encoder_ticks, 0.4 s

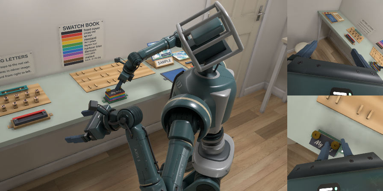R joints 102 53 -114 108 -108 59 56, 524 -237 65, 41 4 -91, 10 -100 1, 37. L joints -15 62 66 136 77 -86 -149, 367 429 315, 88 0 -48, 9 -98 17, 110. Torso joints 373. Base. Camera -64 1063 934, 26 -80 -54, -93 -36 7
3212,2648,752,3278,815,2723,2689,37,1878,2755,2797,3592,2924,1069,352,110,373,0,0,2048

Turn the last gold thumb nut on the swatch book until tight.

3214,2601,769,3168,1004,2793,2439,37,1878,2755,2797,3592,2924,1069,351,110,373,0,0,2048
